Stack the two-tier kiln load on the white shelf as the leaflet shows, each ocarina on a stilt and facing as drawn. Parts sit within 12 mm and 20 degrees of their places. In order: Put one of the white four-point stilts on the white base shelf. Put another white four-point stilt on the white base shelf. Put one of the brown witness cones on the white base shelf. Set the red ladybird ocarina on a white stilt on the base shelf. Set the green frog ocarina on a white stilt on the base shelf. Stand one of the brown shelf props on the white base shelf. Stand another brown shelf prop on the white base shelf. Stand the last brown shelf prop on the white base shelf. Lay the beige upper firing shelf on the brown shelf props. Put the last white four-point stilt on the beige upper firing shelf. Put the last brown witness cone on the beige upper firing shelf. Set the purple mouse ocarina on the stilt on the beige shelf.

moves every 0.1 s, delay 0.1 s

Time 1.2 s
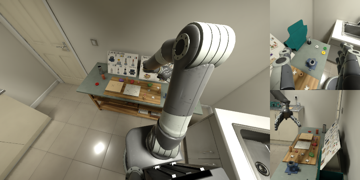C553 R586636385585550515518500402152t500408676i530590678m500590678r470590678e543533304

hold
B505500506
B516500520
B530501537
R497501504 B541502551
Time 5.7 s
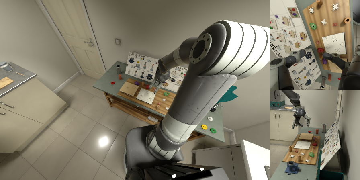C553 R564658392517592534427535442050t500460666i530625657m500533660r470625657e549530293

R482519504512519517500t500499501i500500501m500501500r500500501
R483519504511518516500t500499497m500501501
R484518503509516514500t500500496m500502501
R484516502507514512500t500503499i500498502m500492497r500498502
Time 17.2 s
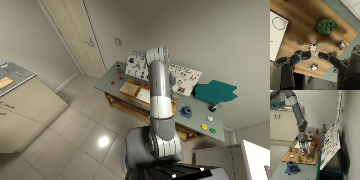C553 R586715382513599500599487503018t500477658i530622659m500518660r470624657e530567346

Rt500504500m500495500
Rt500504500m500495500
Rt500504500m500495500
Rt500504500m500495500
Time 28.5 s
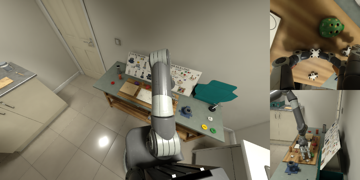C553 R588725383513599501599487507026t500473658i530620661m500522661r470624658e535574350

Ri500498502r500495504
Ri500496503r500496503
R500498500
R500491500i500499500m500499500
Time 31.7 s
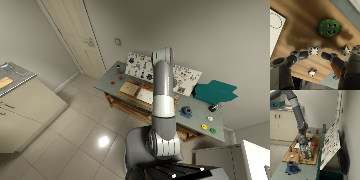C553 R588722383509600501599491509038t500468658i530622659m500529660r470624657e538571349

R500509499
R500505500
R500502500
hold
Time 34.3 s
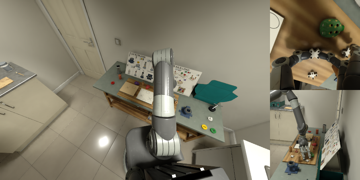C553 R588723383509600501599491510023t500474658i530614666m500521660r470614665e539572349

R500484500
R500486500
R500491499
R500495500
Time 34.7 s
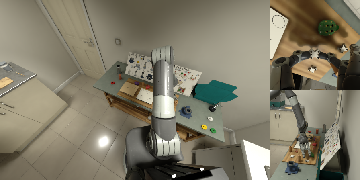C553 R588717383509600501599491509023t500474658i530614666m500521660r470614665e537568347

hold
hold
hold
R491500502500502500500
R481500504500504500500
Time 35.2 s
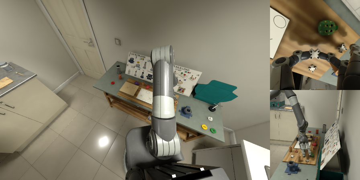C553 R588716383509600501599491509023t500474658i530614666m500521660r470614665e536567346

R469500507500507500500
R461500508500509500500
R456500509500510500500e458506498
R453500510500511500500e456508496
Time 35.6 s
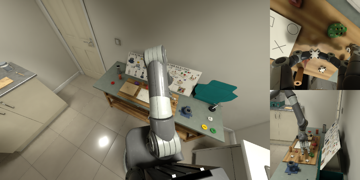C553 R575716385509600500600491499023t500474658i530614666m500521660r470614665e525567346

R451500511500511500500
R451500511500511500500
R451500511500511500500
R451501511499511500500
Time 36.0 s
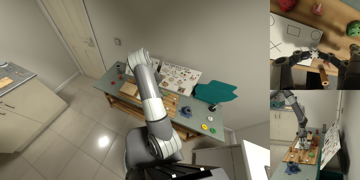C553 R553716390509600499598491482023t500474658i530614666m500521660r470614665e506571343

R452500511499511500500
R453501510500511500500
R459504509501509500500
R468509507500507500500
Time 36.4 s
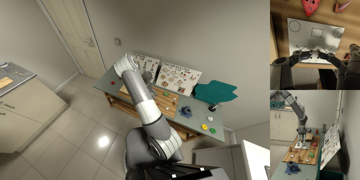C553 R532716395508600496593491465023t500474658i530614666m500521660r470614665e490576338

R482513505500505501500
R493516502
R499513500
R500508499t500501499m500498499
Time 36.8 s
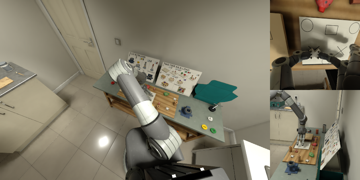C553 R522721397508600496590491457023t500474658i530614666m500521660r470614665e485582338

R500503500m500499500
Rt500499500m500501500
Rt500498500m500502500
Rt500496500m500504500
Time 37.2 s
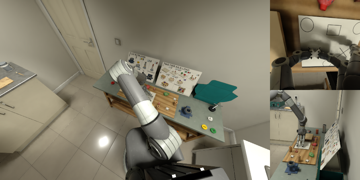C553 R522724397508600496590492458023t500474658i530614666m500521660r470614665e485583339

Rt500494501m500505500
Rt500490501i500505496m500509500r500505496
Rt500491501i500508494m500507500r500507494
R500501500t500492501i500509493r500508493
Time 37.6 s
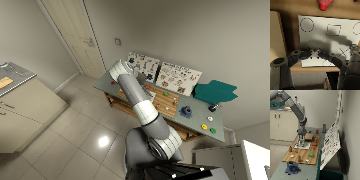C553 R522723397507600496590492458034t500469658i530614665m500526660r470615665e485583339

Rt500494500i500506495r500506495
Rt500496501
Rt500497501i500502498r500502498
Rr500501499
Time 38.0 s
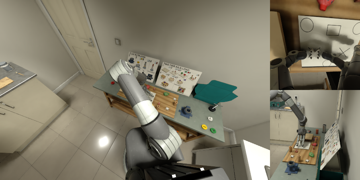C553 R522723397507600496590492458045t500463657i530623658m500531660r470624658e485583339

Rt500499501
Rt500500501
R500499500
R501491499t500501502
R504482497500502499500t500502501
R514475491501511500500t500503500
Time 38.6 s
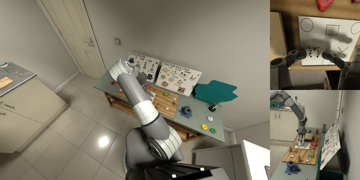C553 R523721396508600496590492457045t500463659i530624657m500531660r470625657e485582338

R524473485501520500500t500503499
R534475480501527501500
R540480476502530501500t500499499m500502500
R544488473502531500500
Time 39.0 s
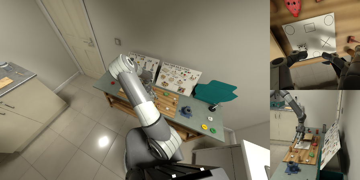C553 R535710389506600497571494430042t500466658i530624657m500531660r470625657e488573334

R545494472501531500500m500502500
R545498472500530501500
R546500472500530501500
R546500472501531501500
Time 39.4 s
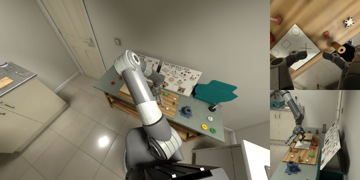C553 R555707377503600497530496405046t500464658i530624657m500533660r470625657e494569336

R546500472501531500500
R546501472500531500500
R545502472499530501500
R540507475499527501500
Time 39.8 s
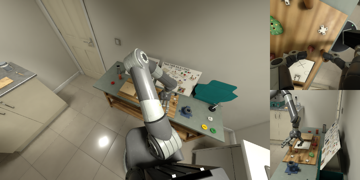C553 R575707364500600497482497402046t500464658i530624657m500533660r470625657e505571342

R534512479500524500500
R524514485500518500500
R514511491500511500500
R506506496500505499500
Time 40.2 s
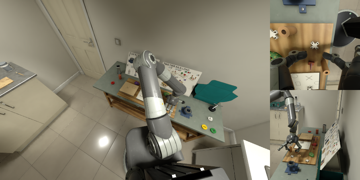C553 R589712356498600497451496413046t500464658i530624657m500533660r470625657e516577350

R501501499500502499500
hold
R500500500
hold
hold
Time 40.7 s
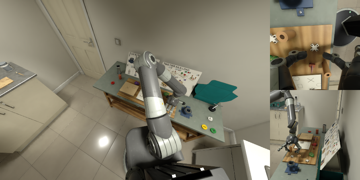C553 R589713355498600497448497415046t500464658i530624657m500533660r470625657e517579351

hold
R500510499t500504500m500495500
R500520499
R501524499
R500523499i500499501m500498499r500499501
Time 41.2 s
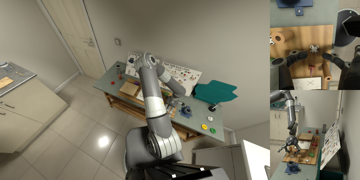C553 R590718355498600497448497415040t500466658i530624657m500530660r470625657e518582353

R500518500t500502500i500496504r500496504e502516507
R500511500500500500500t500501500i500500501m500498500r500500501
R500505500i500497502m500498500r500497503
Rt500501500i500502498m500500501r500502498
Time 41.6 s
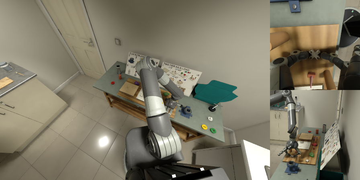C553 R590726355498600497448496415036t500468658i530623659m500528660r470623658e519589356

Ri500503497m500501500r500502498
Rt500504500i500505495m500496500
Rt500505500m500495500
Rt500505500
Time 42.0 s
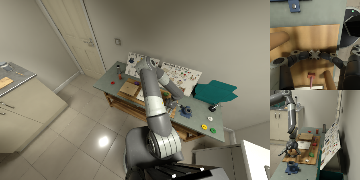C553 R590726355498600497448497415034t500469658i530621660m500527660r470623659e519589356

Rt500504500m500495500
Rt500503500m500495500
Rt500503500m500495500
Rt500499500i500505496m500498499r500501499
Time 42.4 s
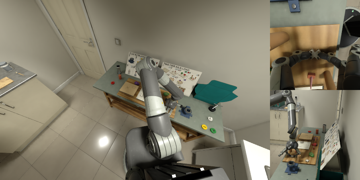C553 R590726355498600497448497415024t500474658i530619662m500521660r470623659e519589356

Ri500503498r500499500
Rt500499499i500501499r500499501
Rm500499499r500499500
Rt500502500i500498501m500498500r500501499
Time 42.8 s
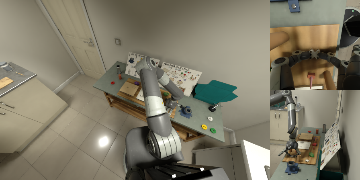C553 R590726355498600497448496415024t500473657i530621660m500520660r470619662e519589356

Ri500497502
Ri500496503r500496503
hold
hold
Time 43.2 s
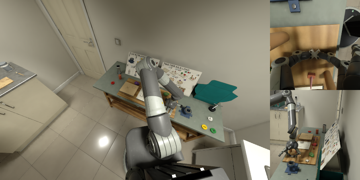C553 R590726355498600497448496415023t500474658i530617663m500520660r470618663e519589356

R500499500
R500491500
R500483500
R500478499
